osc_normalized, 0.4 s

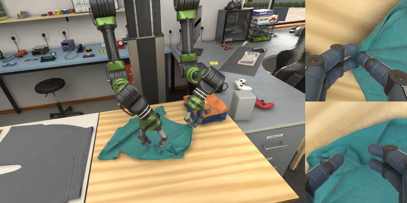R 618 -74 85, 3 4 -100, -47 -88 -5, 32, tips 0 -25 146, 12 24 147, -12 24 147. L 524 128 73, 2 -7 -100, 26 -96 7, 0, tips 0 7 147, 12 -6 147, -12 -6 147. Base. Camera 1134 -121 632, -83 9 -55, 15 99 -7

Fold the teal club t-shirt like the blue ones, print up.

[-0.019, 0.072, -0.100, -0.015, 0.010, 0.026, 0.49, 0.000, 0.000, 0.000, 0.000, 0.000, 0.000, 0.000, 0.000, 0.000, 0.017, 0.044, -0.045, 0.000, 0.000, 0.000, 1.00, 0.000, 0.000, 0.000, 0.000, 0.000, 0.000, 0.000, 0.000, 0.000, 0.000, 0.000, 0.000]
